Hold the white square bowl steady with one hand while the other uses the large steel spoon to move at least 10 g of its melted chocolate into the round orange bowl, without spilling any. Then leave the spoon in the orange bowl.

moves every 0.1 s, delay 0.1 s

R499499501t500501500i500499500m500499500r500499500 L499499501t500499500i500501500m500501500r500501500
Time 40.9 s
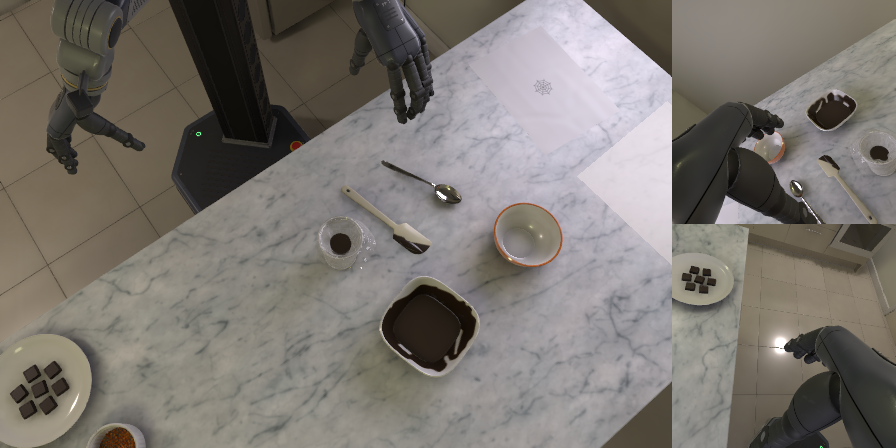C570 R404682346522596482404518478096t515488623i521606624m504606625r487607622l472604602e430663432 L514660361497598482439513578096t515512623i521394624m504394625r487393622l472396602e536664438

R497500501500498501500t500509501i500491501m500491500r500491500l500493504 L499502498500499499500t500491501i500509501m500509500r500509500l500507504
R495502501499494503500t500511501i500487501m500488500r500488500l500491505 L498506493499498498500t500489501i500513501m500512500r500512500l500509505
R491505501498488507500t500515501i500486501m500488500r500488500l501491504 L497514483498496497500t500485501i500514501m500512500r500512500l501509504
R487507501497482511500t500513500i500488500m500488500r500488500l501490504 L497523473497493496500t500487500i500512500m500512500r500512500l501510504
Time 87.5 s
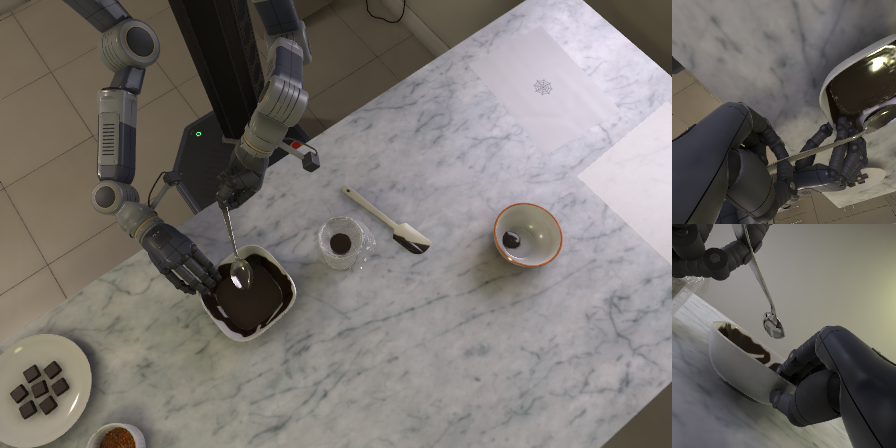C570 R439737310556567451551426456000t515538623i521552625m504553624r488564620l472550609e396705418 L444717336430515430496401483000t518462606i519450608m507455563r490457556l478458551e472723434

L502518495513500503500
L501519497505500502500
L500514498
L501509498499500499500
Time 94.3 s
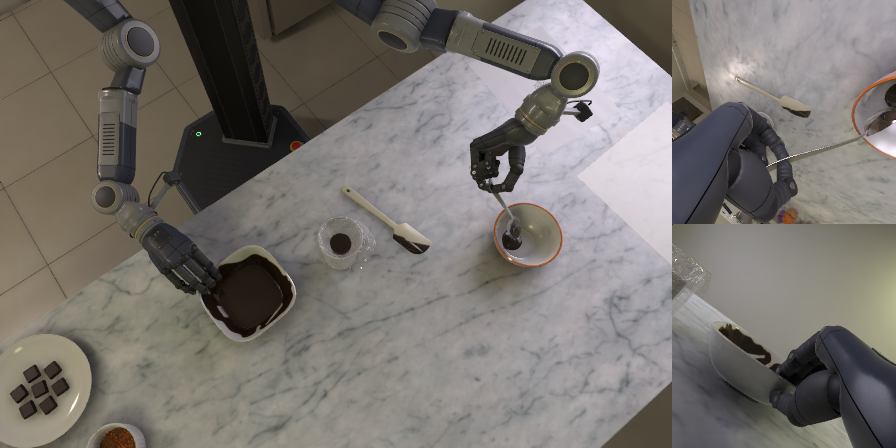C570 R439737310556567451551426456000t516538623i522552625m504553624r488563620l472550609e396704418 L566708339481545413562436454000t518462606i519450608m507455563r490457556l478458551e527677411

hold
hold
hold
hold
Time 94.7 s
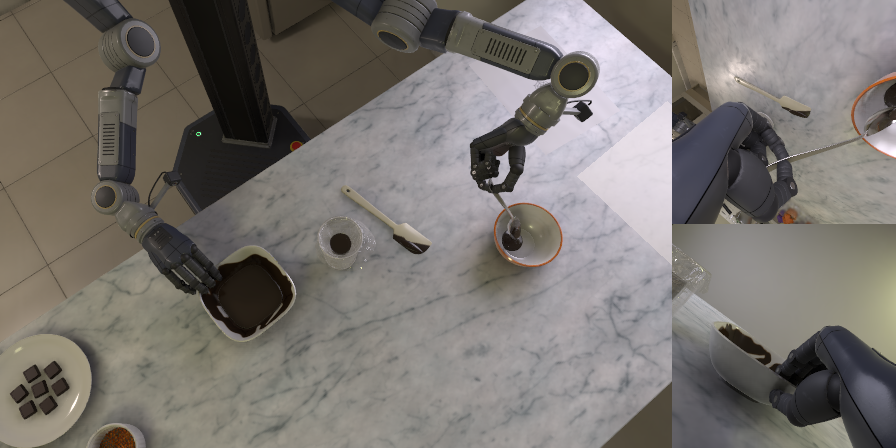C570 R439737310556567451551426456000t516538623i522552625m504553624r488563620l472550609e396704418 L566708339481545413562436454000t518462606i519450608m507455563r490457556l478458551e527677411

hold
hold
hold
hold
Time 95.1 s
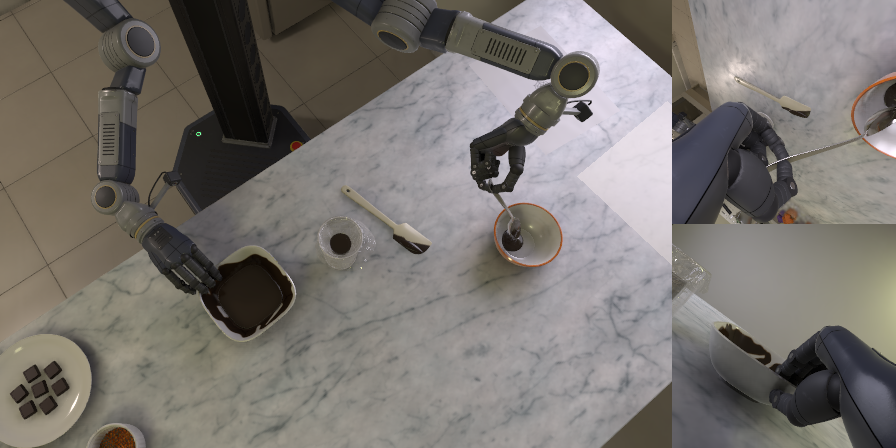C570 R439737310556567451551426456000t516538623i522552625m504553624r488563620l472550609e396704418 L566708339481545413562436454000t518462606i519450608m507455563r490457556l478458551e527677411

hold
hold
hold
hold
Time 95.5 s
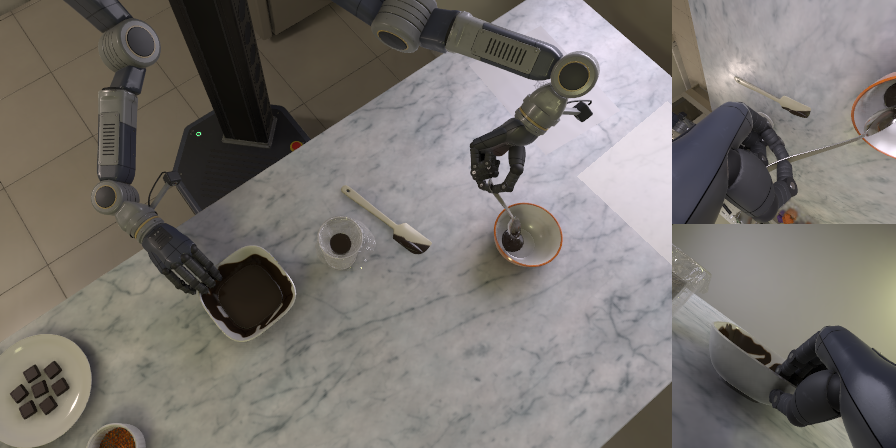C570 R439737310556567451551426456000t516538623i522552625m504553624r488563620l472550609e396704418 L566708339481545413562436454000t518462606i519450608m507455563r490457556l478458551e527677411

hold
hold
hold
hold
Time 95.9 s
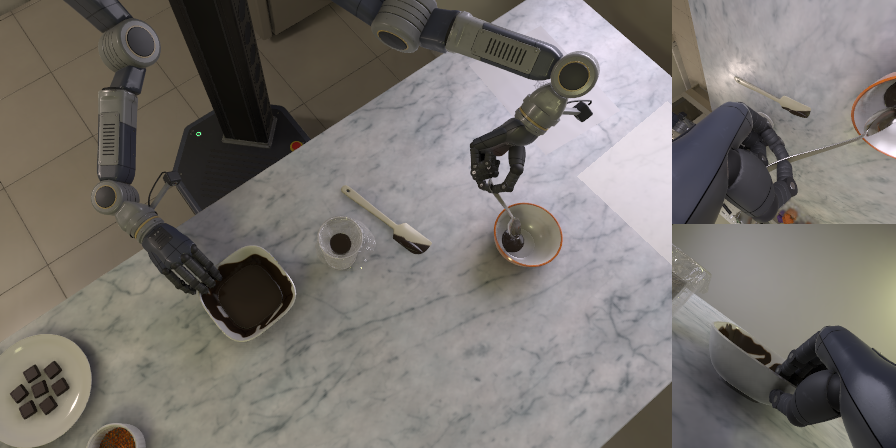C570 R439737310556567451551426456000t516538623i522552625m504553624r488563620l472550609e396704418 L566708339481545413562436454000t518462606i519450608m507455563r490457556l478458551e527677411

hold
hold
hold
hold
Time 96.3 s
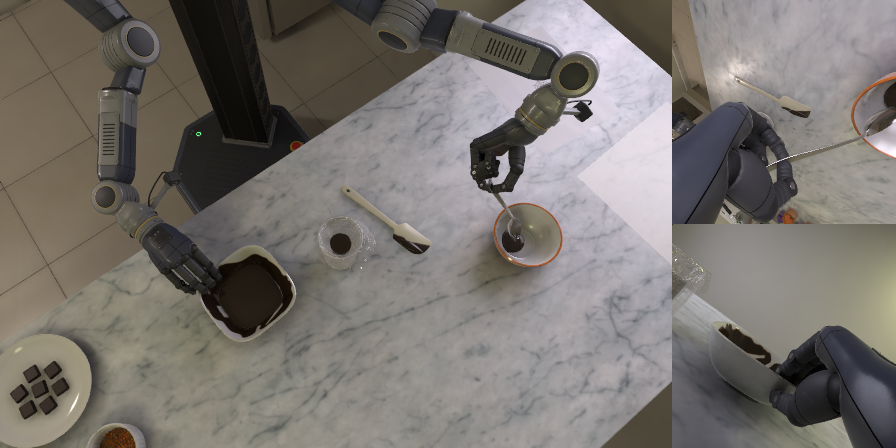C570 R439737310556567451551426456000t516538623i522552625m504553624r488563620l472550609e396704418 L566708339481545413562436454000t518462606i519450608m507455563r490457556l478458551e527677411

hold
L496502503497500495500
L492507505494500488500
L488511508491500483500
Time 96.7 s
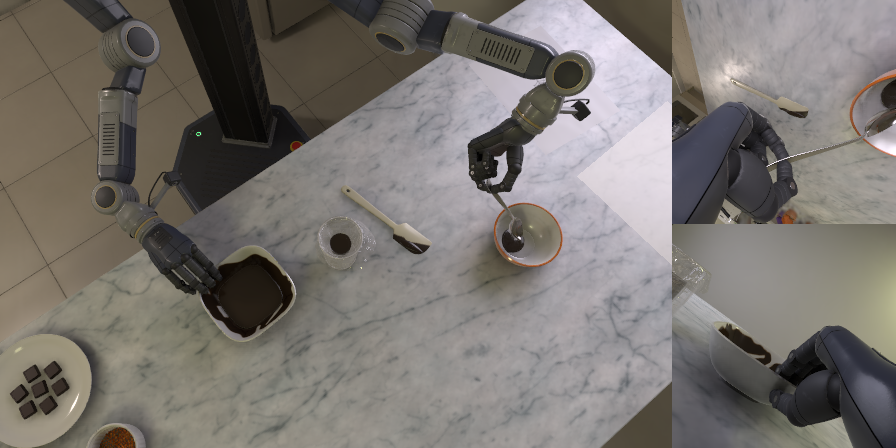C570 R439737310556567451551426456000t516538623i522552625m504553624r488563620l472550609e396704418 L565709340484543411558431456000t518462606i519450608m507455563r490457556l478458551e526680412

L485512509489500479500
L484514509487500476500
L484516508485500472500
L486516507483500469500e450544527
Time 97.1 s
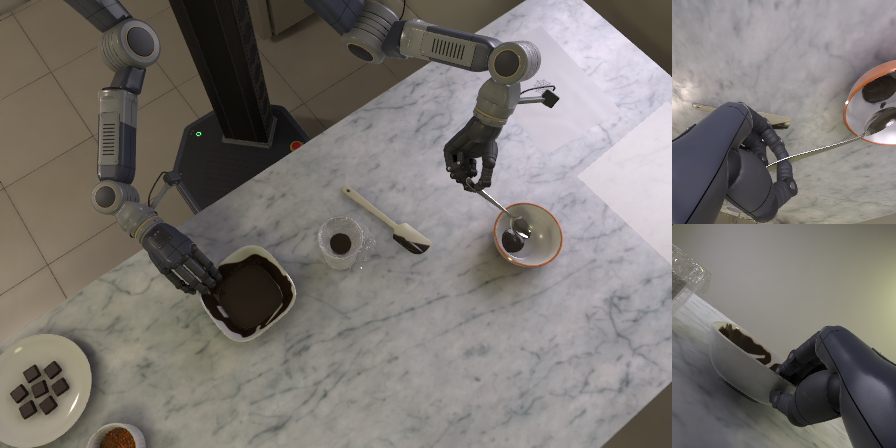C570 R439737310556567451551426456000t516538623i522552625m504553624r488563620l472550609e396704418 L560715343496530405532410471000t518462606i519450608m507455563r490457556l478458551e515701423

L490514505483501468500
L488511503484502470500
L477506500486503475500
L464498499489505481500
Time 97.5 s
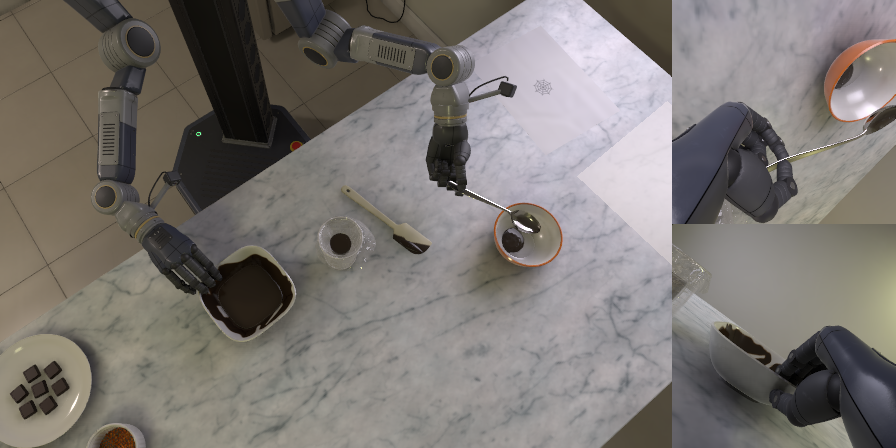C570 R439737310556567451551426456000t516538623i522552625m504553624r488563620l472550609e396705418 L555720344502505400488401495000t518462606i519450608m507455563r490457556l478458551e492718433

L451489499493509488500
L444482500496513494500
L442477501498515498500
L443476501500516500500
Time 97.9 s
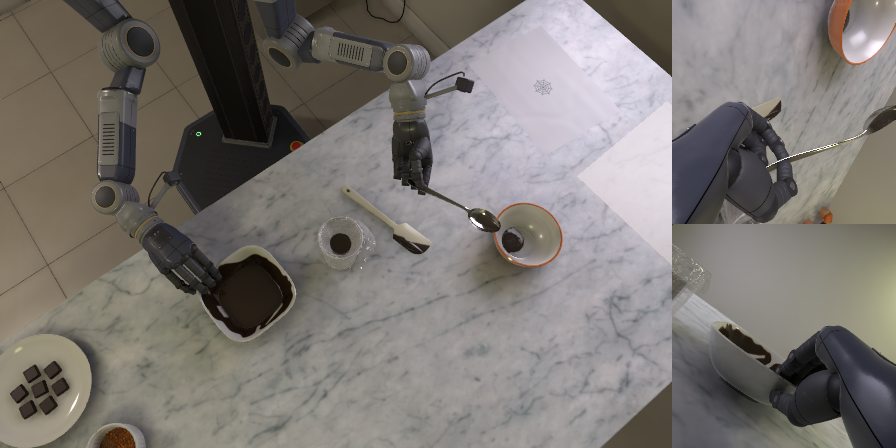C570 R439737310556567452551426456000t516538623i522552625m504553624r488563620l472550609e396705418 L536716344490496401473404507000t518462606i519450608m507455563r490457556l478458551e473723436

L442477500500517501500
L441479498500518501500
L440481497500518500500
L439484497500518500500
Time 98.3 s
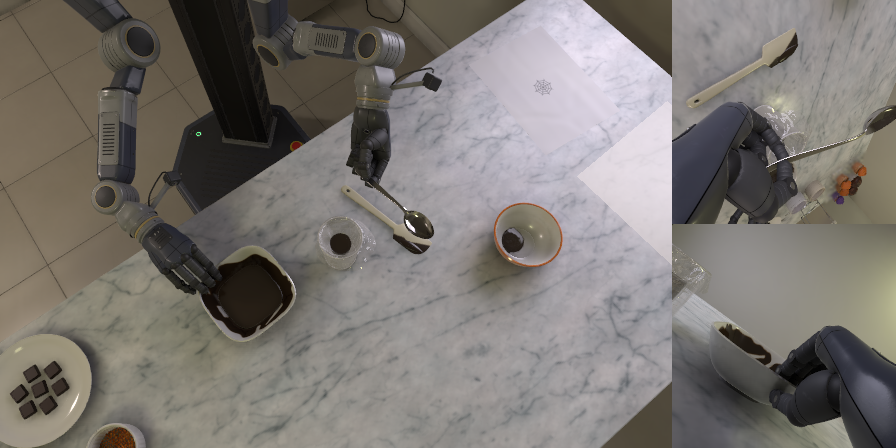C570 R439737310556567451551426456000t516538623i522552625m504553624r488563620l472550609e396704418 L507705344463496407476404514000t518462606i519450608m507455563r490457556l478458551e468724437

L438488496500518500500
L439493495500518500500
L439499493500518501500
L440505492500516501500
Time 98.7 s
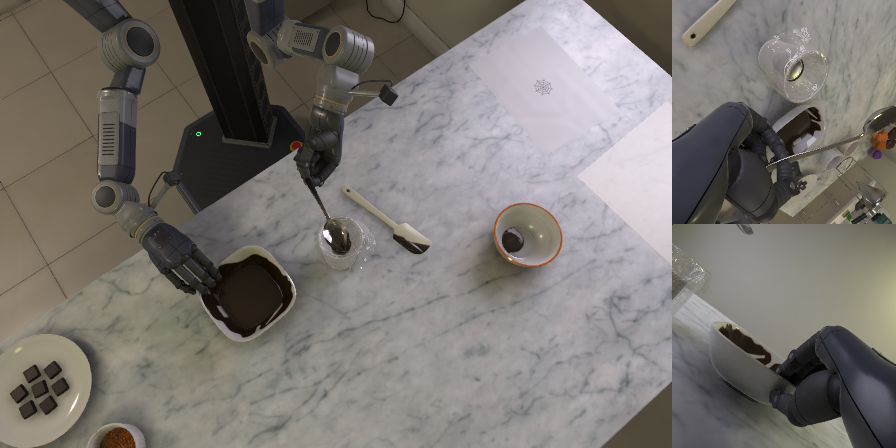C570 R439737310556567451551426456000t516538623i522552625m504553624r488563620l472550609e396704418 L480701342440496420480404520000t518462606i519450608m507455563r490457556l478458551e465724437

L441513492500512500500
L444520492502508500500
L450526492508504502500
L461527493516501504500
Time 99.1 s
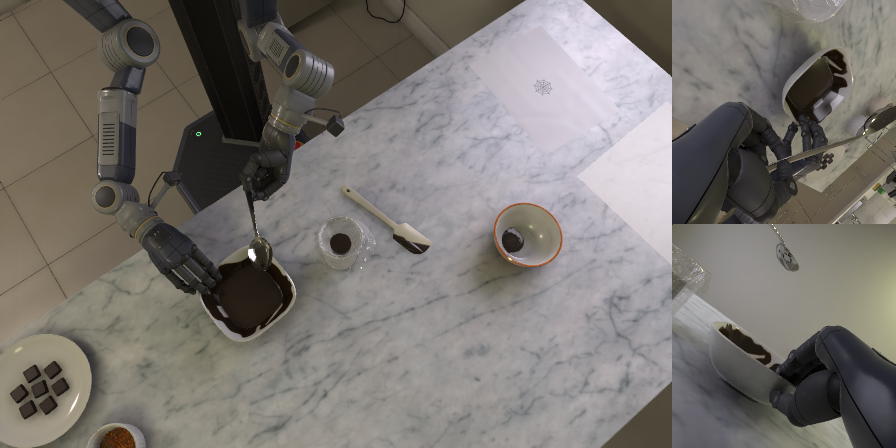C570 R439737310556567451551426456000t516538623i522552625m504553624r488563620l472550609e396705418 L454708339428497430485403519000t518462606i519450608m507455563r490457556l478458551e459723441

L475520495524500506500
L488513495529500507500e556497465
L497511493530500508500e559491458
L502513493526500507500
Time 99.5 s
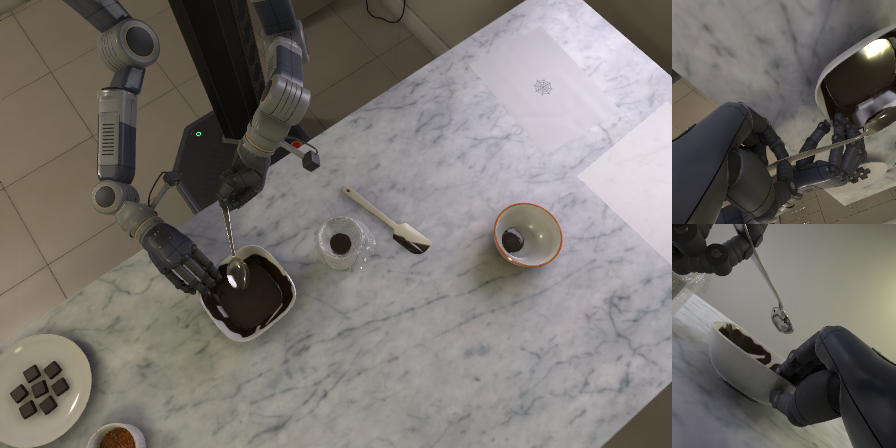C570 R439737310556567451551426456000t516538623i522552625m504553624r488563620l472550609e396704418 L444717336427517433493402483000t518462606i519450608m507455563r490457556l478458551e471723434

L502516494517500504500
L501519496509500502500
L500516498
L500511499
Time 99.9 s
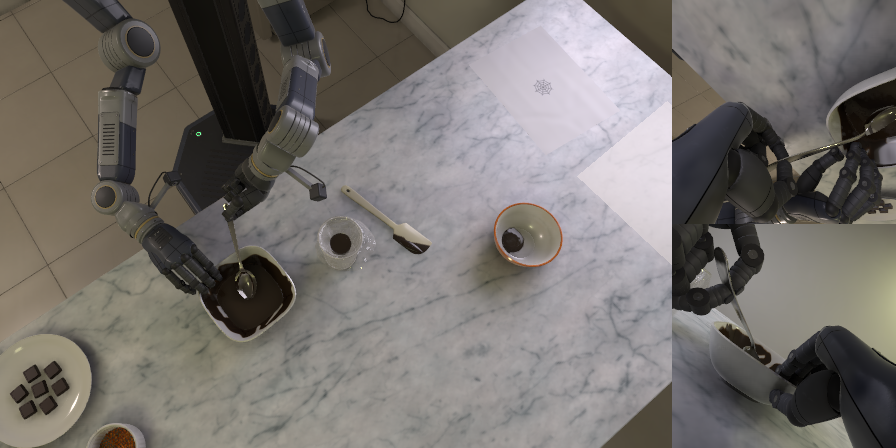C570 R439737310556567451551426456000t516538623i522552625m504553624r488563620l472550609e396705418 L445726334426527438499408461000t518462606i519450608m507455563r490457556l478458551e482720423

L501507497498500499500
L501505494497500499500
L501504492496500499500
L502504491495500498500
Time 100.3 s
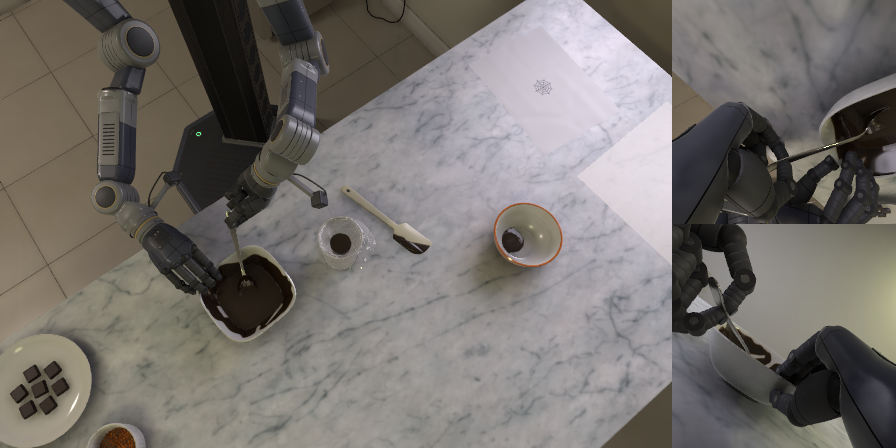C570 R439737310556567451551426456000t516538623i522552625m504553624r488563620l472550609e396704418 L446729332426526438498407463000t518462606i519450608m507455563r490457556l478458551e481720424

L502504491495500498500
L502503492495500499500
L502503493494500498500
L501503496491499497500
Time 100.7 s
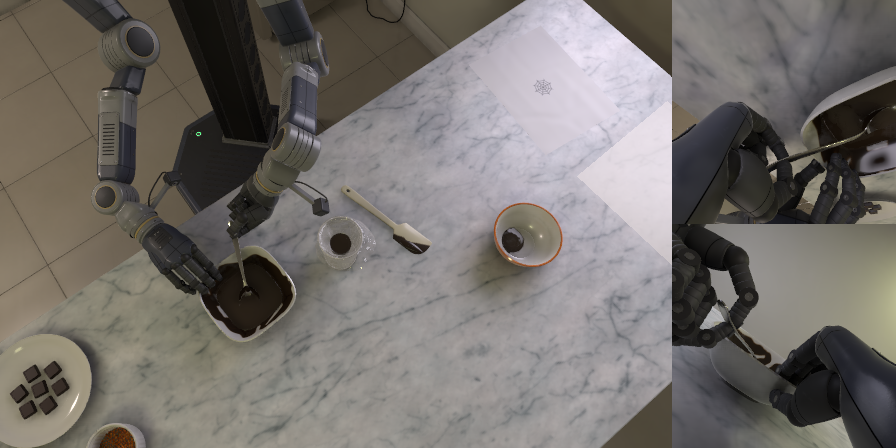C570 R439737310556567451551426456000t516538623i522552625m504553624r488563620l472550609e396704418 L447731327427523436497405469000t518462606i519449608m507455563r490457556l478458551e481720424

L499503500484499496500
L498502503478500494500
L498499505474500493500
L499494504474500493500
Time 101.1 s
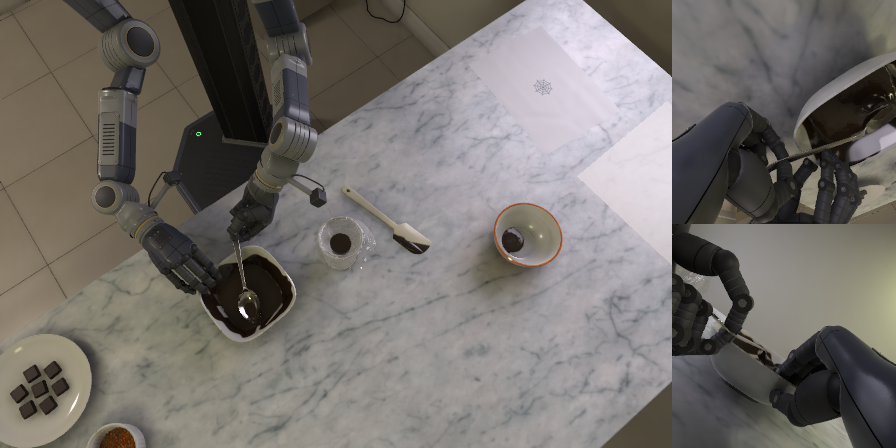C570 R439737310556567451551426456000t516538623i522552625m504553624r488563620l472550609e396705418 L447732326428510432490401496000t518462606i519449608m507455563r490457556l478458551e473723432

L499490503478500494500
L499489503485499496500
L500493502493499498500
hold
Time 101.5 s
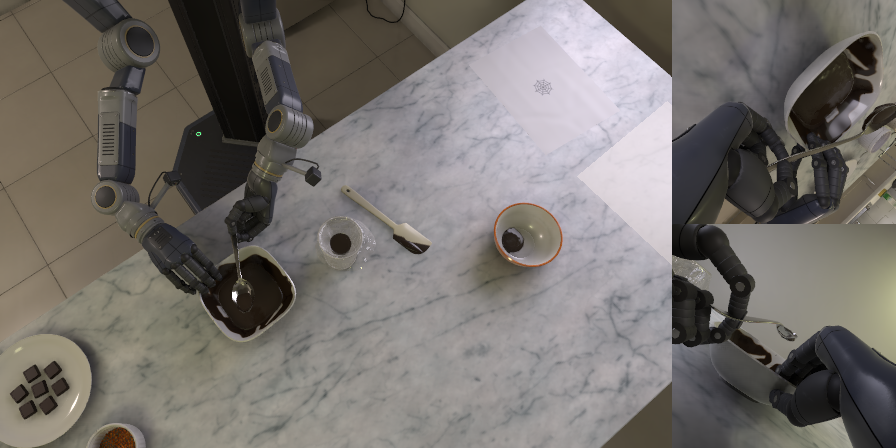C570 R439737310556567451551426456000t516538623i522552625m504553624r488563620l472550609e396704418 L447728327428496430484404522000t518462606i519449608m507455563r490457556l478458551e458723443

hold
hold
hold
hold
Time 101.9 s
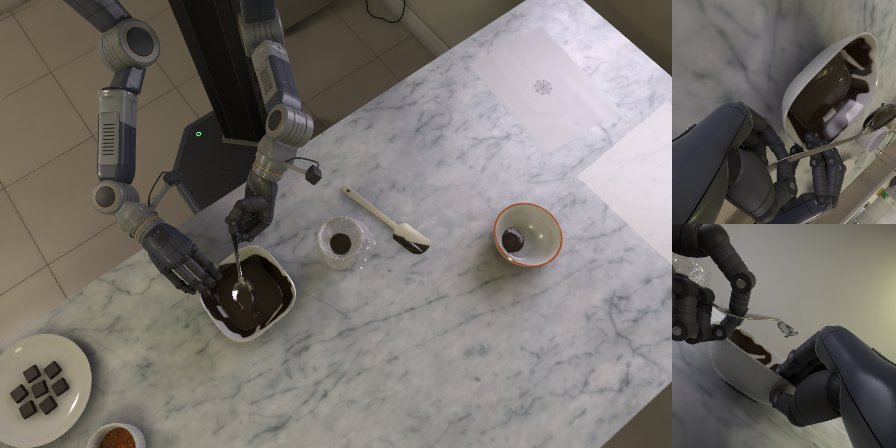C570 R439737310556567451551426456000t516538623i522552625m504553624r488563620l472550609e396704418 L447728327429495430483404524000t518462606i519450608m507455563r490457556l478458551e458723443

hold
hold
hold
hold
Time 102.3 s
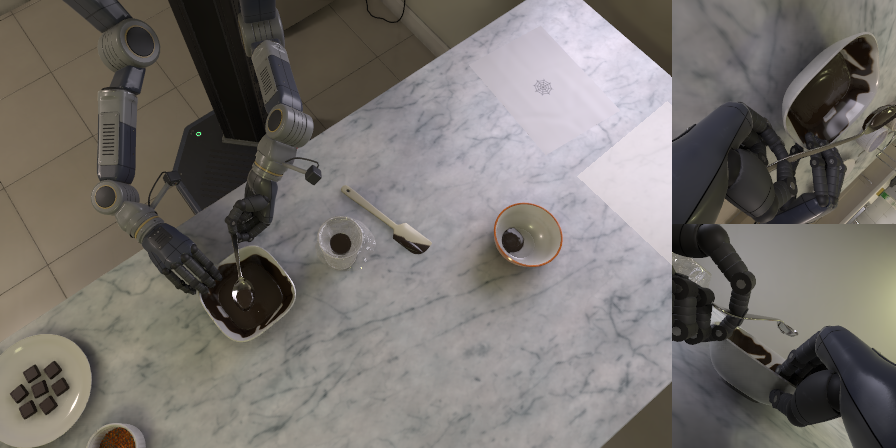C570 R439737310556567451551426456000t516538623i522552625m504553624r488563620l472550609e396704418 L447728327429495430483404524000t518462606i519450608m507455563r490457556l478458551e458723443

hold
hold
Ri499494498m500493496r501498500
hold
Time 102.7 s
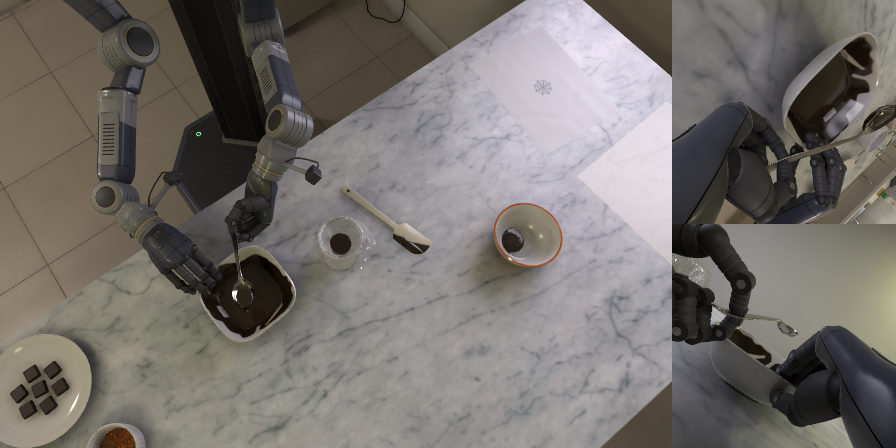C570 R439737310556567451551426456000t516538623i522552625m504553624r488563620l472550609e396704418 L447728327429495430483404524000t518462606i519450608m507455563r490457556l478458551e458723443

hold
L501493502
L504484503
L512472505500500499500
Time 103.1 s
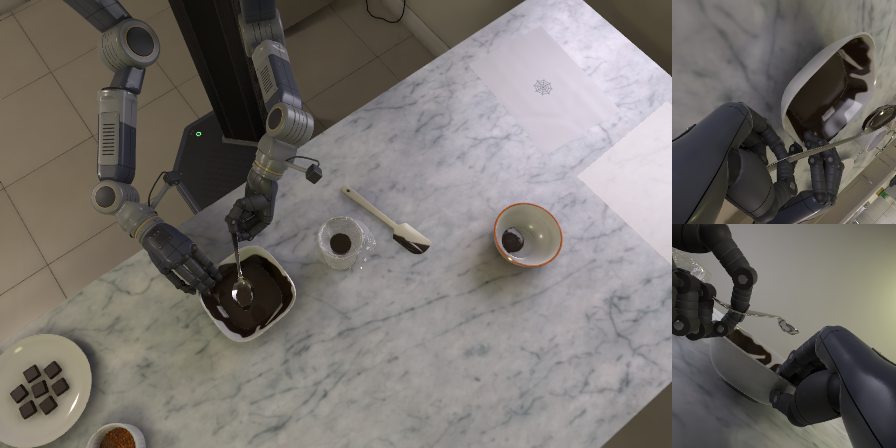C570 R439737310556567451551426456000t516538623i522552626m504553624r488563621l472550609e396704418 L447727327428495430483404524000t518462606i519449608m507455563r490457556l478458551e458723443

L520464507
L529462509500499499500
L536463511500498499500
L543470513500495500500
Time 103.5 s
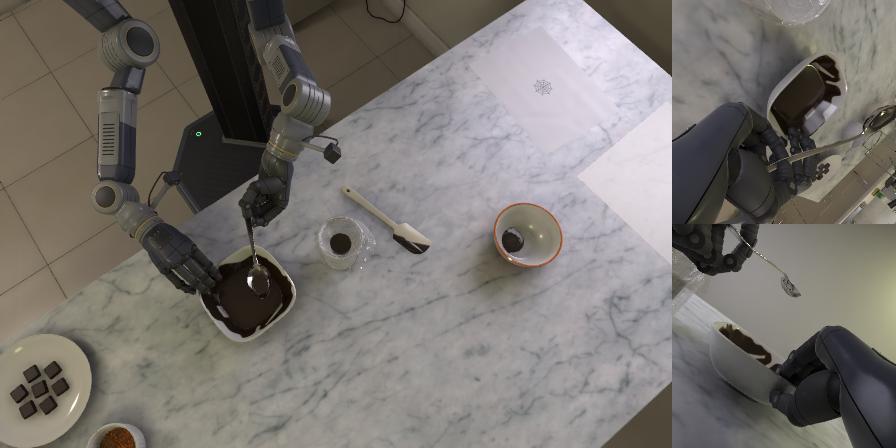C570 R439737310556567451551426456000t516538623i522552626m504553624r488563621l472550609e396704418 L456713329429497430482404523000t518462606i519449608m507455563r490457556l478458551e464724438

L547478515500492500500e515499496
L549485515499488500500e510499500
L551492514499486500500e505500501
L552498513499485500500e502500500
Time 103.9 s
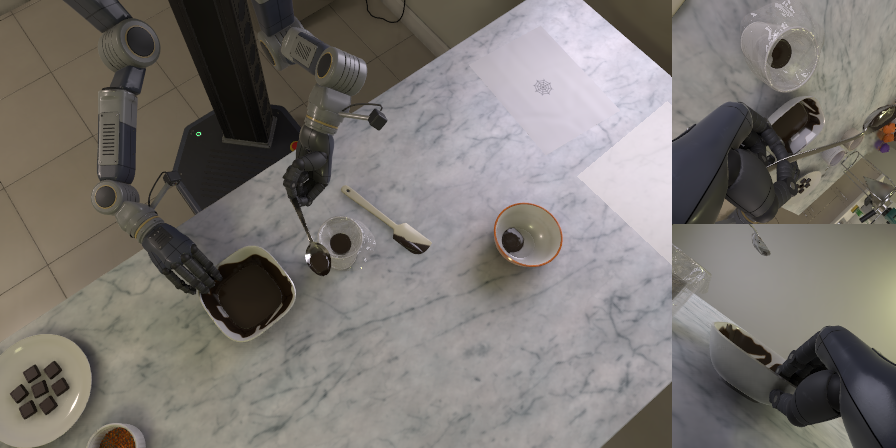C570 R439737310556567451551426456000t516538623i522552626m504553624r488563621l472550609e396704418 L480703335440497420479404520000t518462606i519450608m507455563r490457556l478458551e470723436

L552503512500485500500e501499500
L552508511500485500500
L552511511500485499500
L551514510500485499500
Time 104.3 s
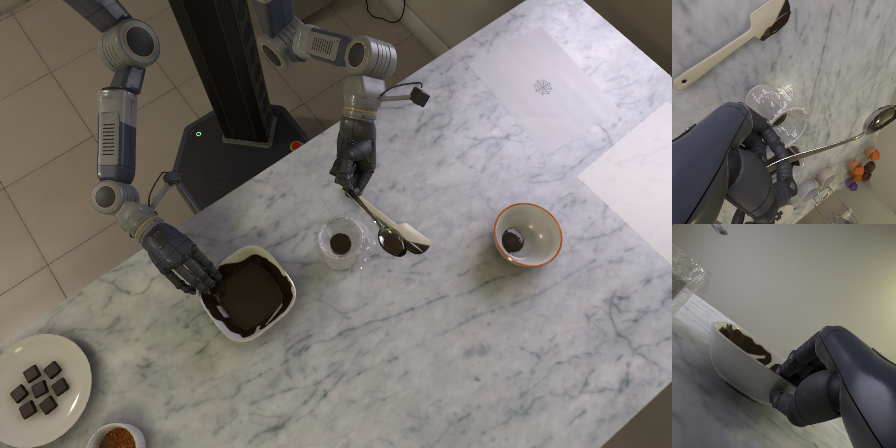C570 R439737310556567451551426456000t516538623i522552626m504553624r488563621l472550609e396704418 L504705339460497409475404515000t518462606i519449608m507455563r490457556l478458551e471723436

L550516509500485500500
L550518507499485500500
L550519507499485500500
L549521507500485500500
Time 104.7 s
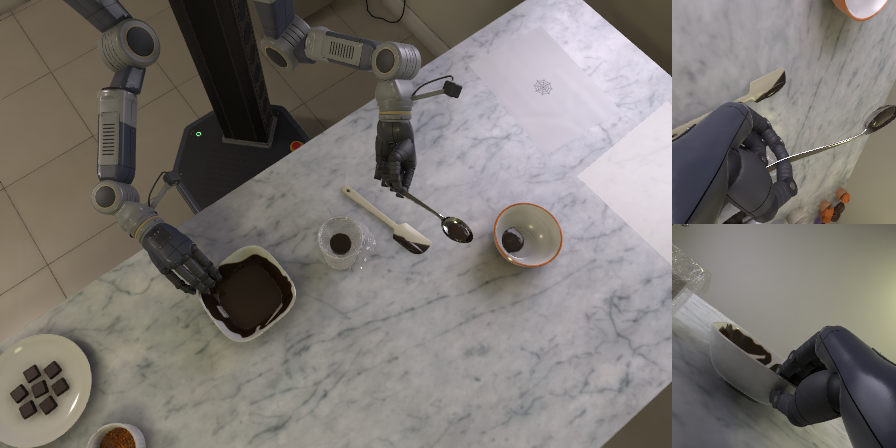C570 R439737310556567451551426456000t516538623i522552626m504553624r488563621l472550609e396704418 L528713341481496402472404509000t518462606i519450608m507455563r490457556l478458551e472723436

L548522506501486500500
L545521506501489501500e518497500
L540518507502491503500
L530509507505494509500
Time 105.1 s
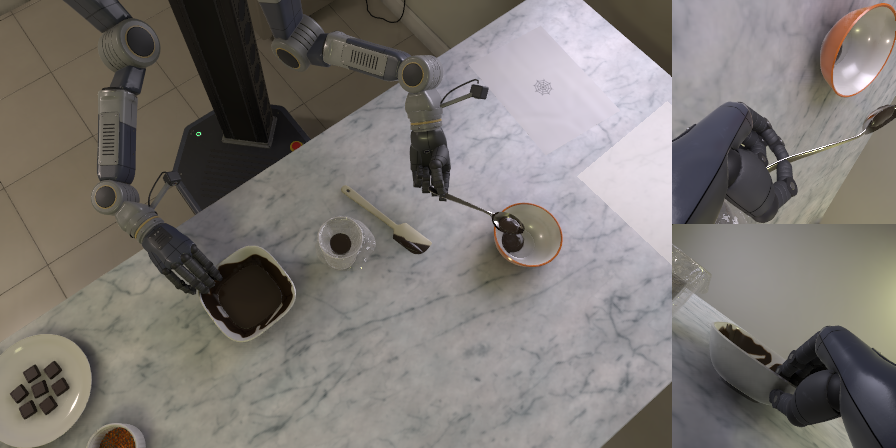C570 R439737310556567451551426456000t516537623i522552626m504553624r488563621l472550609e396704418 L550723343499497400473404503000t518462606i519450608m507455563r490457556l478458551e478722435

L519499505509497515500
L510490503512499521500
L504483500513499525500
L503480498514500527500
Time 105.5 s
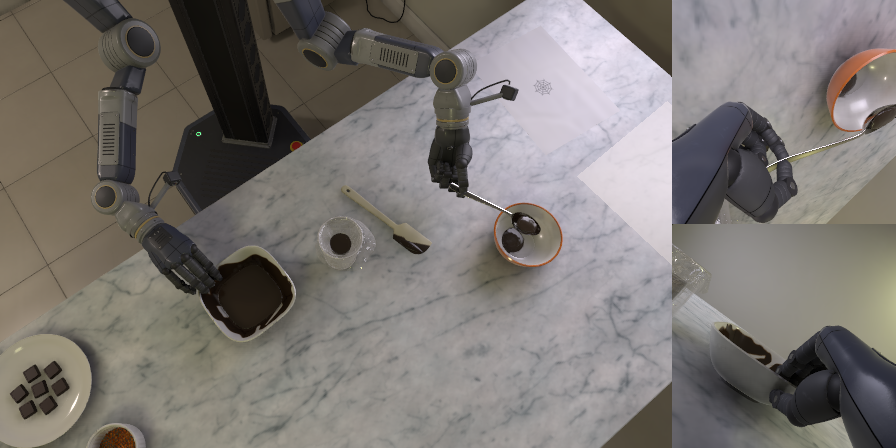C570 R439737310556567451551426456000t515537623i522552626m504553624r488563621l472550609e396705418 L558722344502512401498401488000t518462606i519449608m507455563r490457556l478458551e492718432

L506479497515501527500
L510479495515500527500e551456478
L513479494514500527500
L513480494512500525500
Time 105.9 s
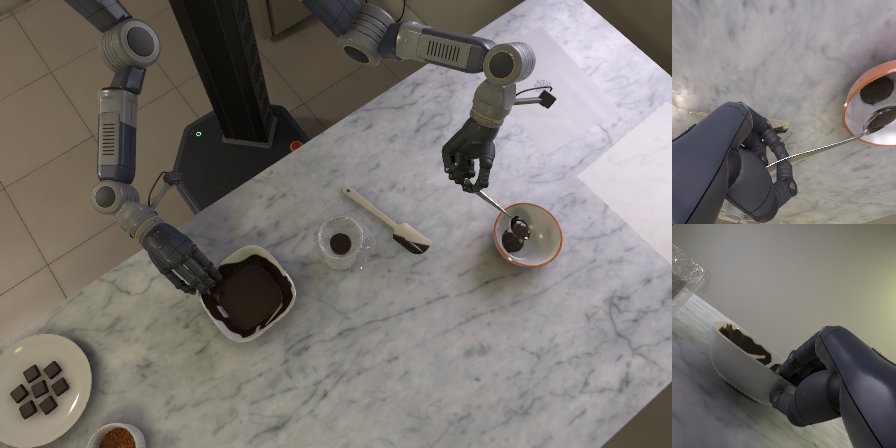C570 R439737310556567451551426456000t515537623i522552626m504553624r488563621l472550609e396704418 L560716343494532405532411468000t518462606i519450608m507455563r490457556l478458551e513703423

L512482494511500521500
L509486496508500516500
L505490498505500511500
L502495500503500505500
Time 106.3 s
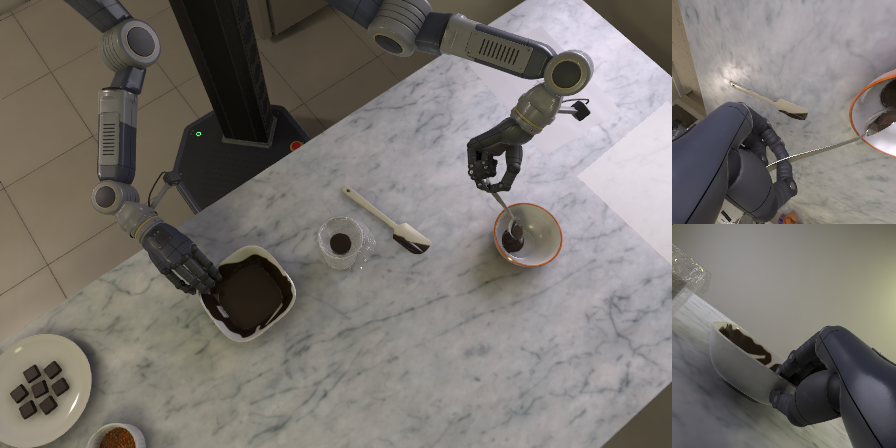C570 R439737310556567452551426456000t516537623i522552626m504553624r488563621l472550609e396705418 L566709340481544412559434454000t518462606i519450608m507455563r490457556l478458551e526681412

hold
Lt502485491i504516487
L498499502500500500500
hold
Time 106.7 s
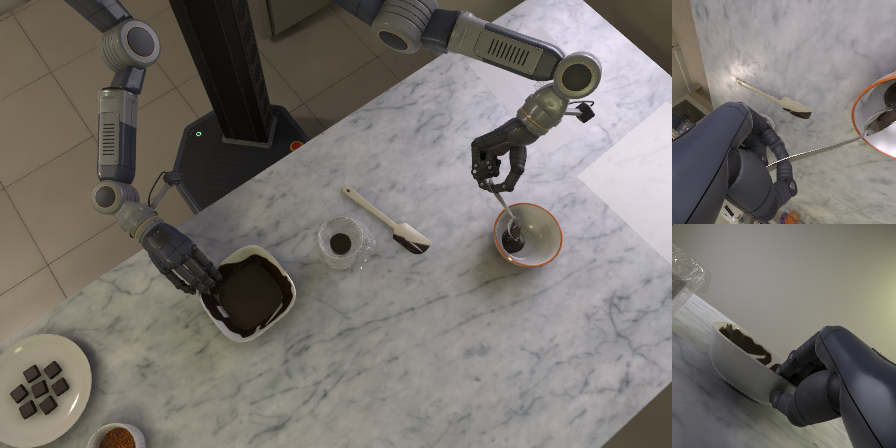C570 R439737310556567451551426456000t515538623i522552626m504553624r488563621l472550609e396705418 L566708339480545413561436453000t518462606i519450608m507455563r490457556l478458551e527676410

hold
L499499501
hold
hold
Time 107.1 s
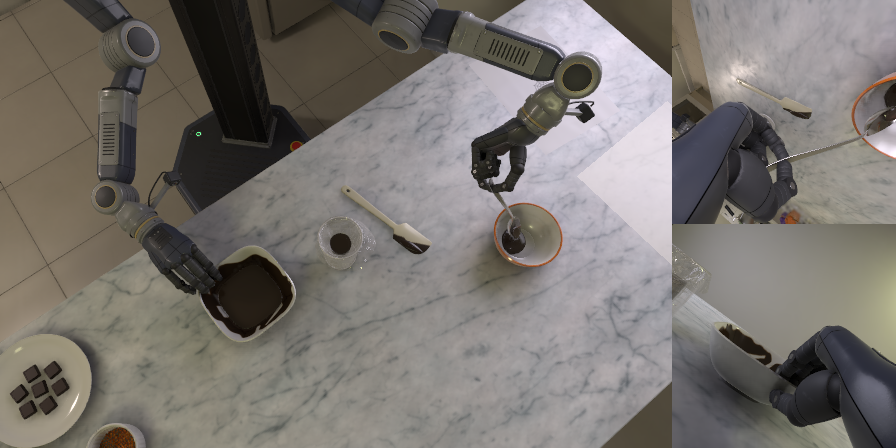C570 R439737310556567451551426456000t515538623i522552626m504553624r488563621l472550609e396705418 L566708339479545413561437453000t518462606i519450608m507455563r490457556l478458551e527676410

hold
hold
hold
hold
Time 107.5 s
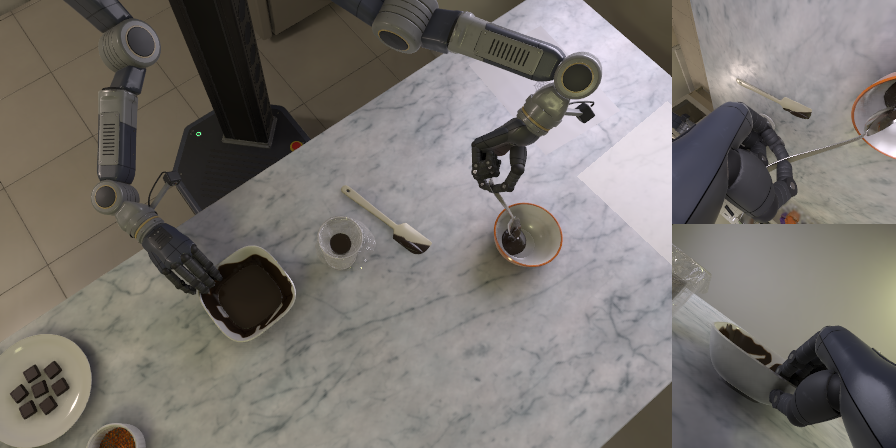C570 R439737310556567451551426456000t515537623i522552626m504553624r488563621l472550609e396705418 L566708339479545413561437453000t518462606i519450608m507455563r490457556l478458551e527676410

hold
hold
hold
hold
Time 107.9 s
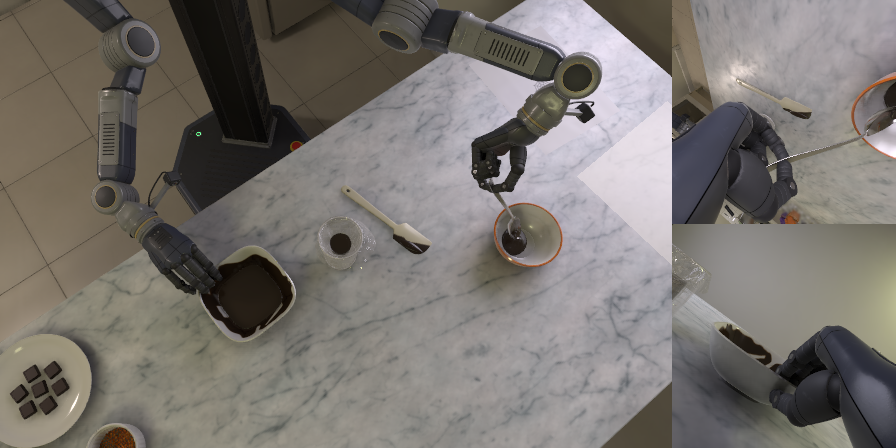C570 R439737310556567451551426456000t515537623i522552626m504553624r488563621l472550609e396705418 L566708339479545413561437453000t518462606i519450608m507455563r490457556l478458551e527676410

hold
Rt503514495r499498499
hold
hold
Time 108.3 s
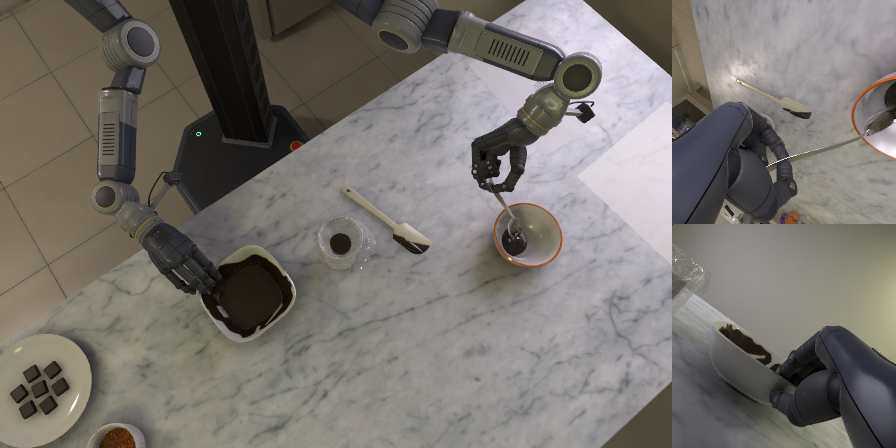C570 R439737310556567451551426456000t516537623i522552626m504553624r488563620l472550609e396705418 L566708339479545413561437453000t518462606i519450608m507455563r490457556l478458551e527676410

hold
hold
hold
hold
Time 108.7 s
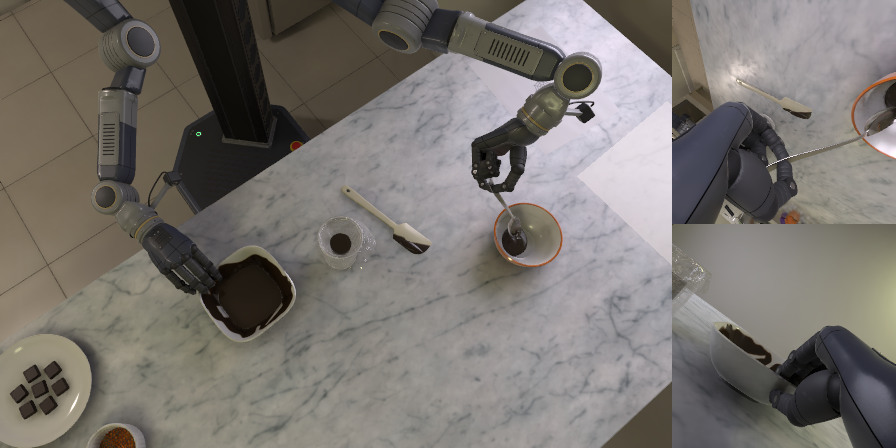C570 R439737310556567452551426456000t516537623i522552626m504553624r488563620l472550609e396705418 L566708339479545413561437453000t518462606i519450608m507455563r490457556l478458551e527676410

L495502503497500494500
L491506505494500488500
L488510507491500483500
L487512508489500480500
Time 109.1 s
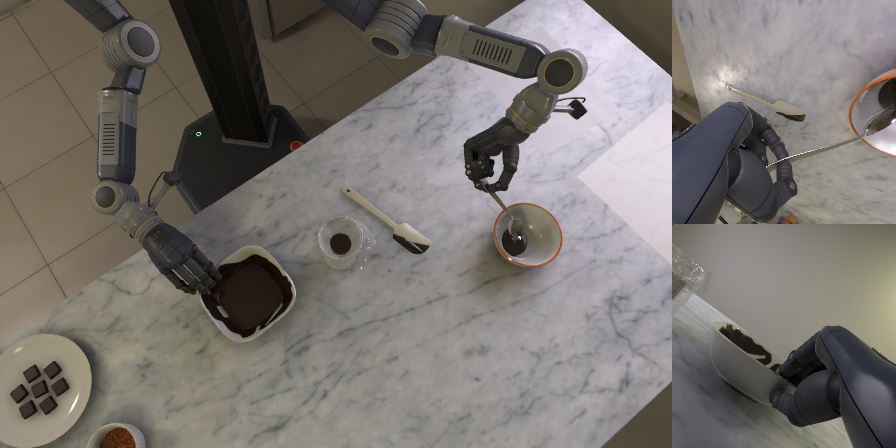C570 R439737310556567452551426456000t516537623i522552626m504553624r488563620l472550609e396705418 L564710340485542410553427457000t518462606i519450608m507455563r490457556l478458551e525684413

L485514509488500477500
L484515509486500473500e460547529
L485516507484500470500
L489515505483501468500
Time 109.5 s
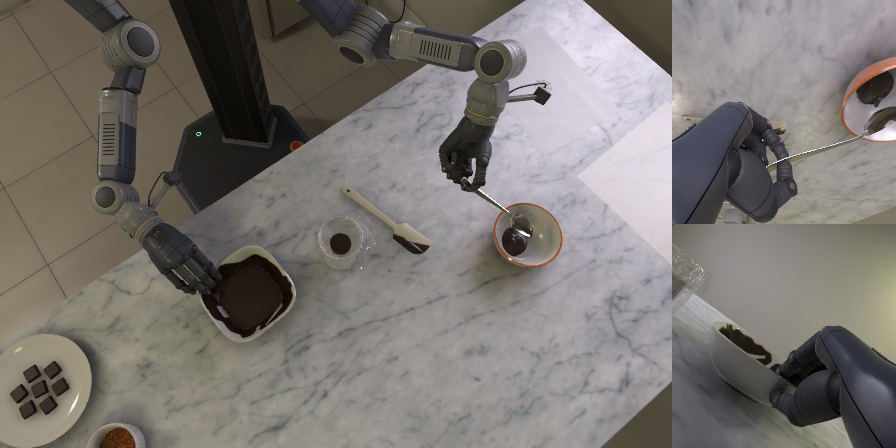C570 R439737310556567452551426456000t516537623i522552626m504553624r488563620l472550609e396705418 L559717344497526403522406474000t518462606i519450608m507455563r490457556l478458551e510705425

L489512503483501470500
L478506500486503474500
L465499499489505480500
L452490499492509488500
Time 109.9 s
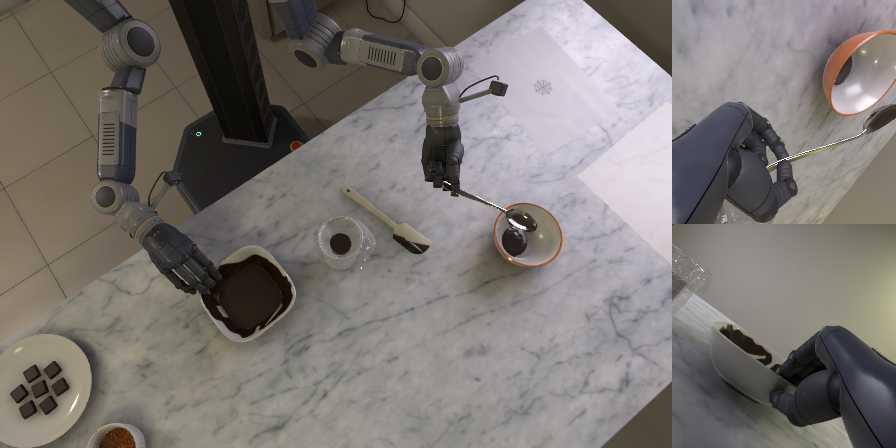C570 R439737310556567452551426456000t516537623i522552626m504553624r488563620l472550609e396705418 L551720344500503400481402497000t518462606i519450608m507455563r490457556l478458551e487720433

L445482500496512494500
Rt502513495 L443477500498515497500
L442476500499516499500
L442477499500517500500
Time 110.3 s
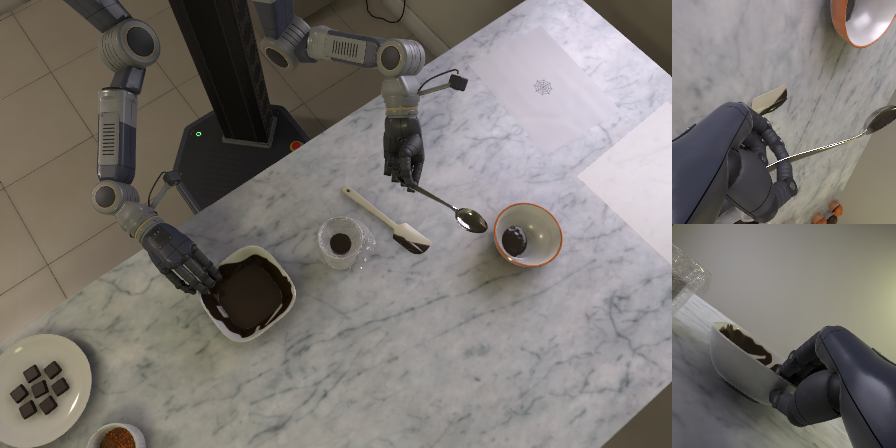C570 R439737310556567452551426456000t516537623i522552626m504553624r488563620l472550609e396705418 L527712344482497402472404508000t518462606i519450608m507455563r490457556l478458551e472723436

L441478499500518501500
L440481498500518501500
L439484497500518500500
L439488495500518500500
